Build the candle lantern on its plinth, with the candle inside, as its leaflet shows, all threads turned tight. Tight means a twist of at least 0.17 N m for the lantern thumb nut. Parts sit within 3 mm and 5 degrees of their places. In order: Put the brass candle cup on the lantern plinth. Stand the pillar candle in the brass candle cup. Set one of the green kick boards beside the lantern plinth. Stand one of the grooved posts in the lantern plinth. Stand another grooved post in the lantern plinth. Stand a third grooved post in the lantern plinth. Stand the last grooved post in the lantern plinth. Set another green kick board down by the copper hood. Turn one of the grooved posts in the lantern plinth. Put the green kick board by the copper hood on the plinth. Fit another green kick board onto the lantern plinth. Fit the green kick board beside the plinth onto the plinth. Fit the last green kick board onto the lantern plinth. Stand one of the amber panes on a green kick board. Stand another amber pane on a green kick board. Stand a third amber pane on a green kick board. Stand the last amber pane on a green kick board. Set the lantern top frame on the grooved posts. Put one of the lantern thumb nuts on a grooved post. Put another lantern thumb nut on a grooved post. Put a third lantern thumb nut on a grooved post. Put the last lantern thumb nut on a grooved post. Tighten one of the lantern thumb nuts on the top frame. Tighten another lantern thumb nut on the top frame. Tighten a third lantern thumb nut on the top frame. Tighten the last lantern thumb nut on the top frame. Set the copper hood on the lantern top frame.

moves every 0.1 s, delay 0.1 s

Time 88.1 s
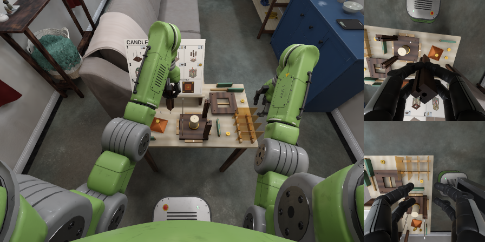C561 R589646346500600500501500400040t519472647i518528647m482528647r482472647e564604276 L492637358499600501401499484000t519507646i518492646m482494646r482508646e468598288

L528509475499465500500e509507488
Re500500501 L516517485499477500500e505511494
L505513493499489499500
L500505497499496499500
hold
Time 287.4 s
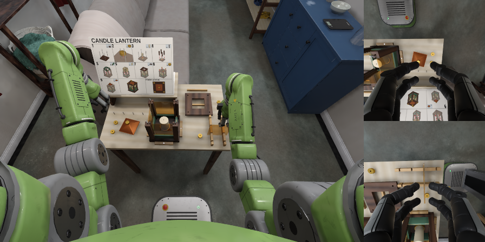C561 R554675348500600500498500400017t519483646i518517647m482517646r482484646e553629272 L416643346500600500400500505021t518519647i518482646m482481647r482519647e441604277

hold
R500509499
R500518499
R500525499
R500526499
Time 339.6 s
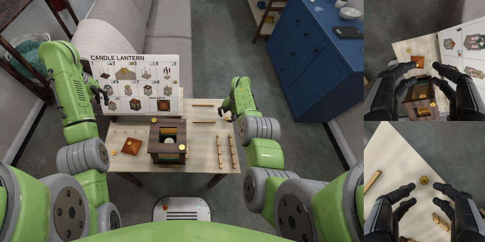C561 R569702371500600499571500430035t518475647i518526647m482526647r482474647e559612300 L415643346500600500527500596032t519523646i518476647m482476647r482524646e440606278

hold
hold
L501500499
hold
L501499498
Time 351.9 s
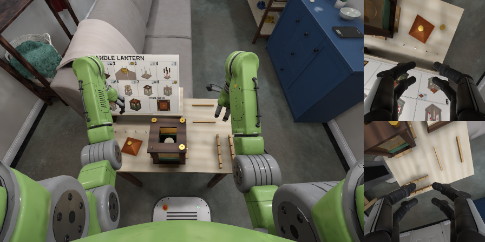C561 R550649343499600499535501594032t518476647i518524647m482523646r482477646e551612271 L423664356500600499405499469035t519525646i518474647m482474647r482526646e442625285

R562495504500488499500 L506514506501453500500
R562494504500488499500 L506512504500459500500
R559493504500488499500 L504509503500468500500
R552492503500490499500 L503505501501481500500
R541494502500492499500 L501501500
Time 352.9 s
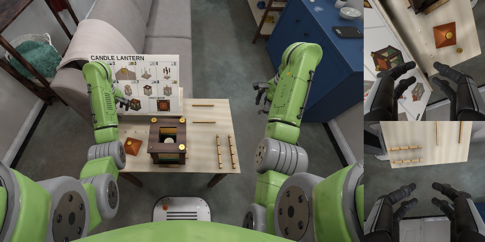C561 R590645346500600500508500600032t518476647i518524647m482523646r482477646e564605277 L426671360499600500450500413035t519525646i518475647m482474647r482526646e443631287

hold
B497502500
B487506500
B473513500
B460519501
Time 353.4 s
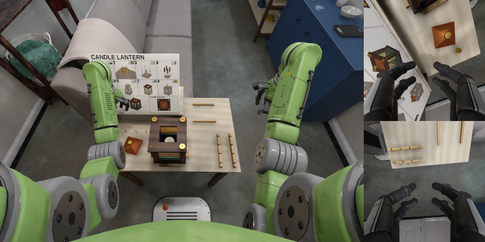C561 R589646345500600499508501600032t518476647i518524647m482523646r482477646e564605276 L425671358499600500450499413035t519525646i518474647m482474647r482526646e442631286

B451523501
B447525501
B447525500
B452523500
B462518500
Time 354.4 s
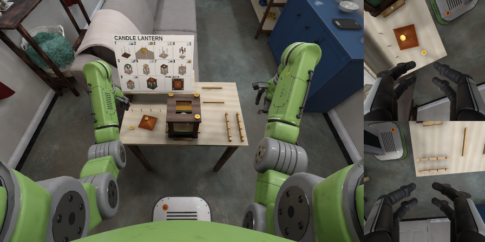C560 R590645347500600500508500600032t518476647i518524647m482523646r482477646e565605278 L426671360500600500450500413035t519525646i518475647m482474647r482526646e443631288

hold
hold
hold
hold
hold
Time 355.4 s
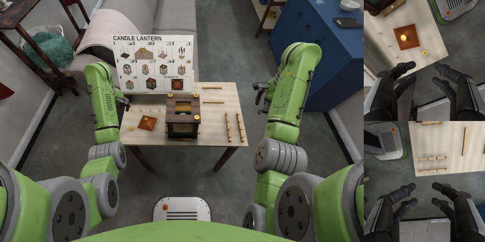C561 R589645346500600500508500600032t518476647i518524647m482523646r482477646e564605277 L426674359500600500450500413035t519525646i518475647m482474647r482526646e442632287

L501542499
L501546500
L501545500
L500538499
L500528499
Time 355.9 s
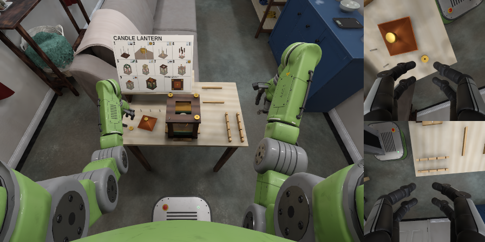C561 R590645346500600500508500600032t518476647i518524647m482523646r482477646e564605277 L426697360500600499450499413035t519525646i518475647m482474647r482526646e443636285

L500515498
hold
L500500499
hold
hold
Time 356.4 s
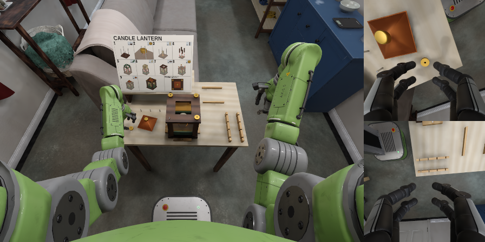C561 R590645346500600500508500600032t518476647i518524647m482523646r482477646e564605277 L426702360500600500450500413035t519525646i518475647m482474647r482526646e444637284

L495510501
L492521502500500499500
L493527501
L497524500
L499515499
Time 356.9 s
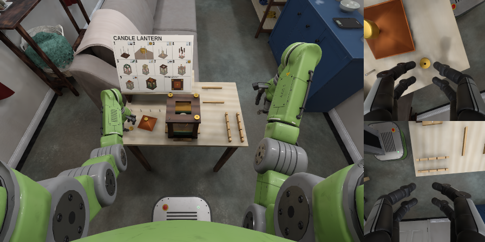C561 R590645346500600500508500600032t518476647i518524647m482523646r482477646e564605277 L424711360501600499450500413035t519525646i518475647m482474647r482526646e442636286

hold
hold
L500499498
hold
hold
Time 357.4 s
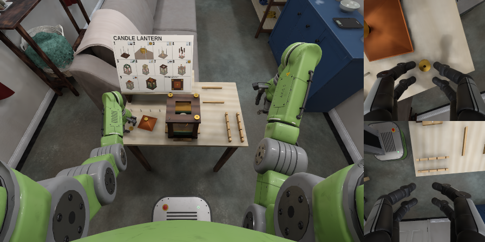C561 R590645346500600500508500600032t518476647i518524647m482523646r482477646e564605277 L424714360500600500450500413035t519525646i518475647m482474647r482526646e442636287

hold
L499499499
hold
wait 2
L501499500500508500500t500495500i500506500m500506500r500495500
L502499501500515500500t500490500i500512500m500511500r500489500
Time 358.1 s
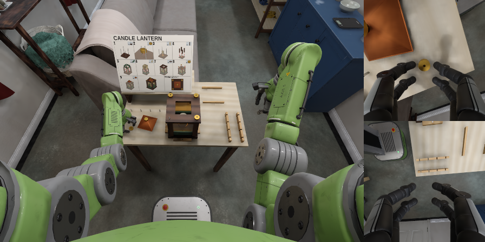C561 R590645346500600500508500600032t518476647i518524647m482523646r482477646e564605277 L424714360500600500449500414035t519525646i518475647m482474647r482526646e442636287

L502499501500512500500t500489500i500512500m500512500r500488500
Lt500499500i500503499m500503499r500497499
Lt500496498i500508496m500506497r500494497
Lt500491496i500514493m500511495r500490495
Lt500489496i500516494m500513495r500488495
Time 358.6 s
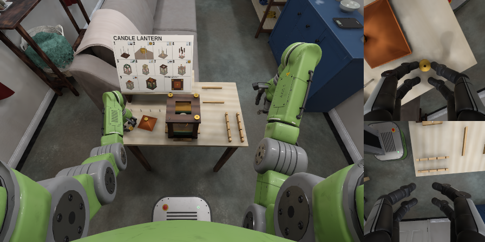C561 R590645346500600500508500600032t518476647i518524647m482523646r482477646e564605277 L424714361500600500438500422020t519519646i518483646m482486645r482514645e442636287

L500498499t500487495i500516494m500511496r500490496
L500490499
L500482499r500495499
L500485499
L500493499
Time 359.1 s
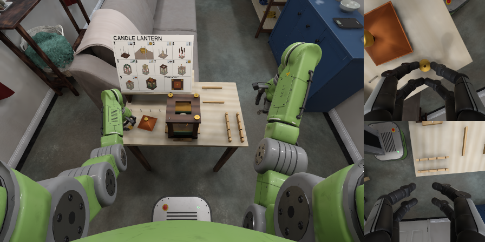C561 R590645346500600500508500600032t518476647i518524647m482523646r482477646e564605277 L424709361500600500438500422019t519518646i518483646m482494642r482507642e442636286

hold
L500499499
L502498498
L512489496500496500500
L524478494500492500500
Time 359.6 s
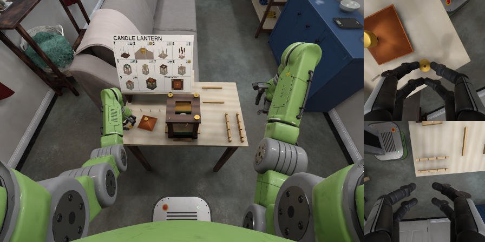C561 R590645346500600500508500600032t518476647i518524647m482523646r482477646e564605277 L425708360500600500438500421019t519518646i518483646m482494642r482507643e443636286

L534467492500489500500
L540462490500487500500
L542459490500486500500
L542459490499486500500
L541459491499486500500
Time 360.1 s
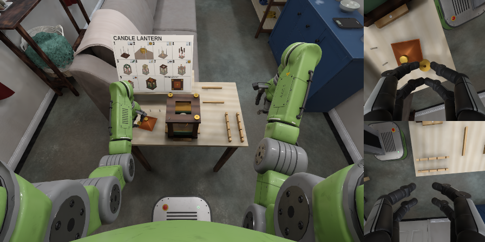C561 R590645346500600500508500600032t518476647i518524647m482523646r482477646e564605277 L443690357500600501457501410019t519518646i518483646m482494642r482506643e449639280

L541460491499486499500
L542459490499486499500
L542459490499486499500
L543460490499486500500
L543461490499486500500
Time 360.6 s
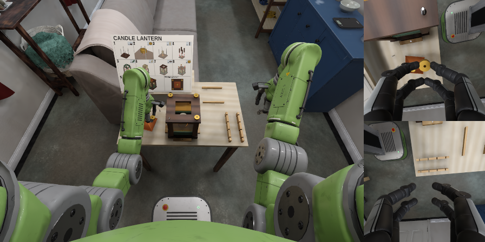C561 R590645346500600500508500600032t518476647i518524647m482523646r482477646e564605277 L465670352500600501480501402019t519518646i518483646m482494642r482506643e456636279

L541466489499488499500
L536475490500489499500
L525493493500492499500e509489499
L514507497500495500500e505500499
L505510499
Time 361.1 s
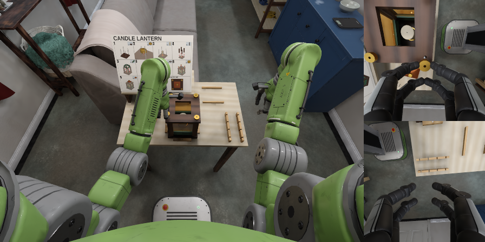C560 R589645347500600500508500600032t518476647i518524647m482523646r482477646e564605277 L482659348499600500499500400019t519518646i518483646m482494642r482506643e462623278

hold
L498500498500500499500
L498499498
hold
L500499498
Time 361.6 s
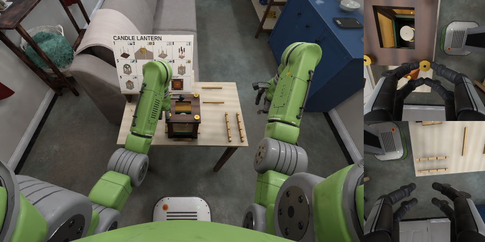C561 R589645346500600500508500600032t518476647i518524647m482523646r482477646e564605277 L483661348500600500500500400019t519518646i518483646m482494642r482506643e463624278

hold
L500500498
L499501499e500498500
L499505499e499499499
L499507499e499501499
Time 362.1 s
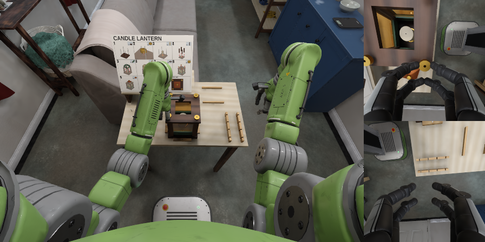C561 R589645346500600500508500600032t518476647i518524647m482523646r482477646e564606277 L483662347500600500500500400019t519518646i518483646m482494642r482506643e463625277

L499506498e500502500
hold
hold
hold
L499502499
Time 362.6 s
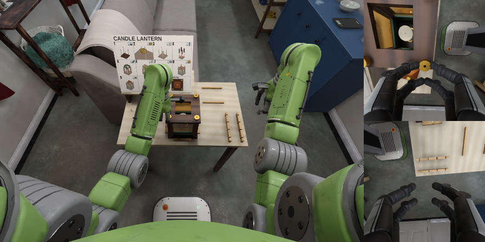C561 R589645346500600500508500600032t518476647i518524647m482523646r482477646e564606277 L483664347500600500500500400019t519518646i518483646m482494642r482506643e463625277

L499504499500501500500
L499503499500504500500
L500501500500509500500
L500500502500521500500
L501500504500534500500
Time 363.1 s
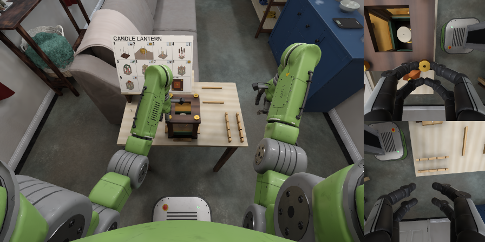C561 R589645346500600500508500600032t518476647i518524647m482523646r482477646e564606277 L483665348500600500491500400019t519517646i518483646m482494642r482507643e463625277

L502500505500546500500
L504500506500553500500
L506500505500556500500
L507500504501557500500
L508500502501558499500
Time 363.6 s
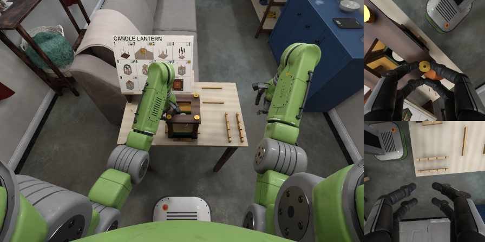C561 R590645346500600500508500600032t518476647i518524647m482523646r482477646e564606277 L485665351500600500418500443019t519517646i518483646m482494642r482506643e464621279

L509499501500558500500
L510500499500558500500
L510500497500558500500t499488495i500516495
L509499494500558500500
L508499493500558500500
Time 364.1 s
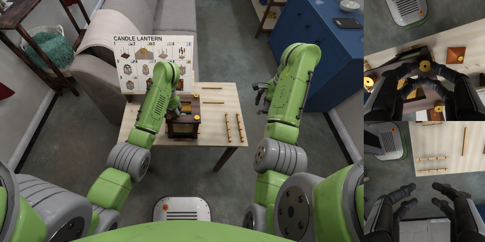C561 R590645346500600500508500600032t518476647i518524647m482523646r482477646e564606277 L490665351500600500409500542019t519518646i518484646m482494642r482507643e465617280

L507500492500558499500
L505500490500557499500
L503500489500557500500
L502500489500558500500
L500500489500558500500
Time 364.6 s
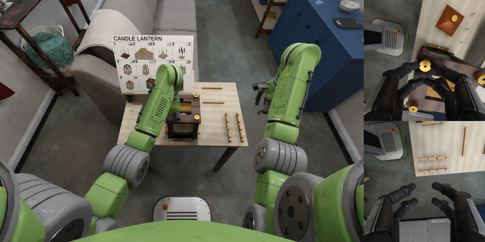C561 R590645346500600500508500600032t518476647i518524647m482523646r482477646e564606277 L492665348500600500490500600019t518519646i518484647m482494642r482507643e466613276

L498500489500558499500
L496500490500557499500e497499492
L495500491500557500500e497503494
L494500492500558500500e497504495
L492500493500558500500e497503496
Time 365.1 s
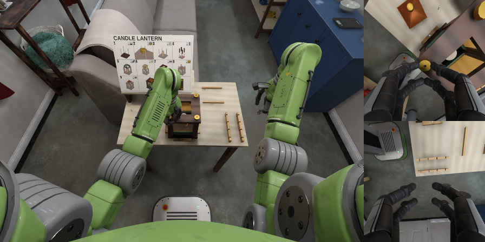C561 R590645346500600500508500600032t518476647i518524647m482523646r482477646e564605277 L490665344500600500581500559019t518518646i518483647m482494642r482507643e464611272

L491499495500558500500e497502498
L491500497500558500500e497502500
L491500499499557500500e498500501
L491500500500555500500e498500503
L493500501500547500500e499499503
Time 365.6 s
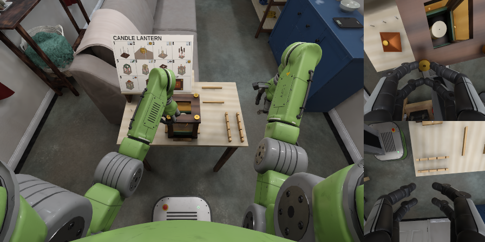C561 R590645346500600500508500600032t518476647i518524647m482523646r482477646e564605277 L486665343500600500592500461019t518517646i518482647m482494642r482506643e462612270

L495500501500536500500
L497499500500520500500
L498499498500507500500
hold
L499500498
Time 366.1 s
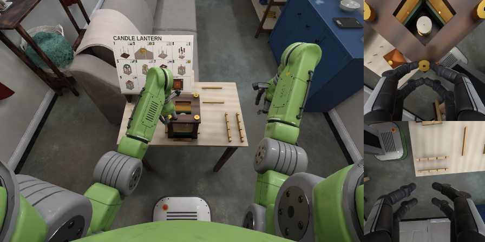C561 R589645346500600500508500600032t518476647i518524647m482523646r482477646e564605277 L484665344500600500567500426019t518517645i518482647m482494642r482507643e461611270

L499499498500500500500
L499499498
Lt500489496i499517493
hold
L499499499500500500500
Li499518493
Li499518494
Li499518494
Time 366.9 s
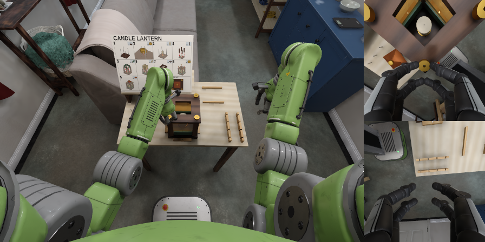C561 R589645346500600500508500600032t518476647i518524647m482523646r482477646e564605277 L484665344500600500566500425019t518517646i518482647m482494642r482507643e461611271

Ri500501500m500501501r500499501 Li499517494m500504498
R495500498500491500500 Lt500495498i499508497m500502499r500498499
R489500498500478500500m500501500r500499500 Lt500501500i500500499m500499500r500501500
R483501497500465500500 Li500499500m500499500r500502500
R479502498500456500500e492505496 Lt500501500i500499500m500499500e500499501
R477503498500452500500e492508496 L499493498500495500500t500502500i500498500m500498500r500502500
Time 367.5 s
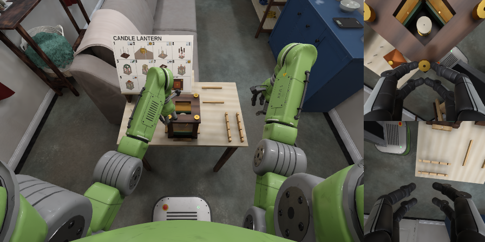C561 R586645346500600500481500598032t518476647i518525647m482524647r482476647e562605276 L484665344500600500566500425022t518519646i518481647m482493643r482508643e461611271

R477503498500451500500e492507496 L499482498500488500500t500503500i500497500m500497500r500503500
R477502498500451500500 L499477500500476500500t500506500i500495499m500488502r500511502e501497506
R477503497500451500500 L499480503500463500500t500504500i500496500m500487503r500513503
R477503497500451501500 L499484506500454500500m500488503r500511503
R477503498500450501500 L499484509500451500500m500493502r500507502
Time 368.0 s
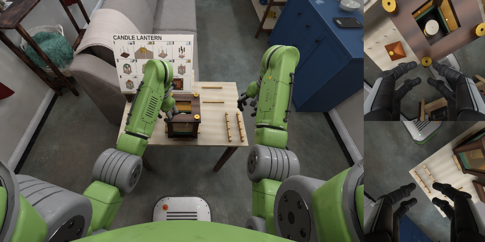C561 R574646346501600500412500548032t518476647i518525647m482524646r482476646e558606273 L484657345500600500587500450032t518524646i518476647m482484644r482517644e462609272

R477503498500450500500 L499486510500451500500m500496501r500504501
R477503498500451500500 L499487511500451500500
R477503497500451500500 L500488512500451500500
R477503497500451500500 L500489513500451500500e503494515
R477503498500451500500e496498498 L499490513501451500500e502490514
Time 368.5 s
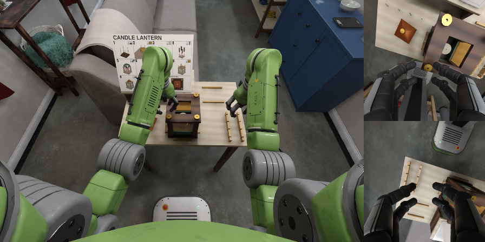C561 R562648345500600500408500462032t518476647i518525647m482524646r482476646e555606270 L484650351500600500593500536033t518524646i518475647m482476646r482524646e464609280

R477503497500451500500e497500500 L499490513501451500500m500499500e502490513
R477503497500450500500e497504500 L499492513500451500500e502492515
R477502498500451500500e497503501 L500491514500451500500e502492516
R477503498500451500500 L499492515501451500500e502493516
R478503498500451501500e497498499 L499492515501451500500e502493515
